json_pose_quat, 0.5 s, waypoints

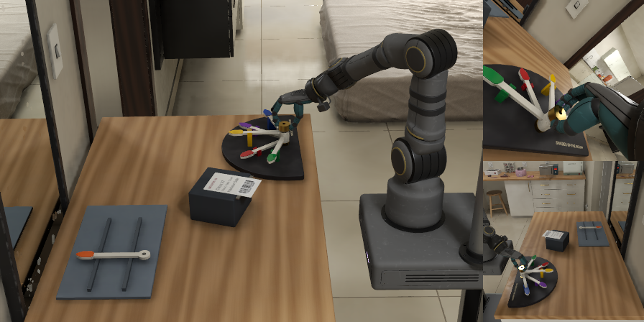R 357 -248 912, 22 -8 -97, 90 -37 23, 24, tips 12 22 104, 20 58 105, 6 59 105. Base. Camera 399 1547 1852, 4 -86 -50, -100 -2 -3
{"arm": {"position": [0.357, -0.248, 0.912], "rotation": [0.094, 0.823, 0.555, 0.069], "gripper": 0.024, "thumb": [0.012, 0.022, 0.104], "index": [0.020, 0.058, 0.105], "middle": [0.006, 0.059, 0.105]}, "base": [0.000, 0.000, 0.000]}

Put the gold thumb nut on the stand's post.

{"arm": {"position": [0.356, -0.247, 0.909], "rotation": [0.112, 0.961, 0.251, 0.035], "gripper": 0.009, "thumb": [0.013, 0.032, 0.102], "index": [0.019, 0.051, 0.103], "middle": [0.005, 0.055, 0.104]}}
